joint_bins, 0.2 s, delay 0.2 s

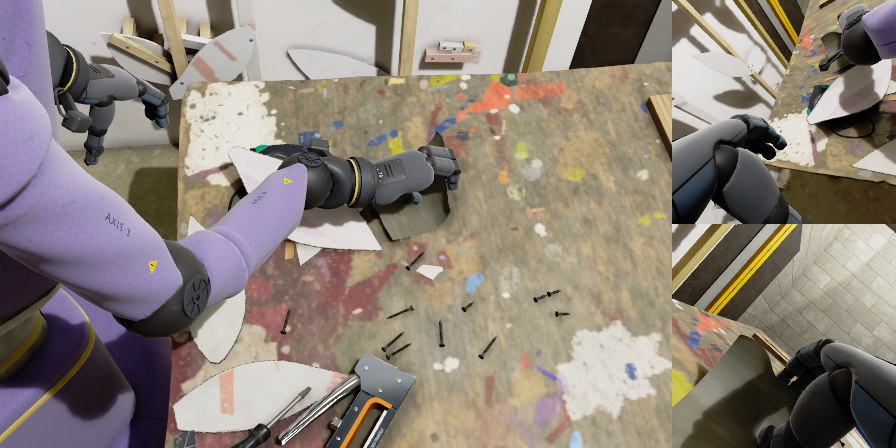R joints 24 13 -21 63 -68 -46 104, 600 -356 30, 45 -32 -83, 67 -50 55, 39, tips 16 13 105, 26 68 107, 7 68 107. L joints 28 0 -73 109 -17 -103 68, 342 -62 154, -13 0 -99, -99 0 13, 83, tips 17 11 104, 26 -92 107, 7 -92 107. Torso joints 163. Camera 58 -660 881, 41 36 -84, 65 -76 -1

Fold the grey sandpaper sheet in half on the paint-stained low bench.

137 131 137 129 166 135 91 143 128 128 128 128 128 128 128 128 128 128 128 128 128 128 128 128 255 128 128 128 128 128 128 128 128 128 128
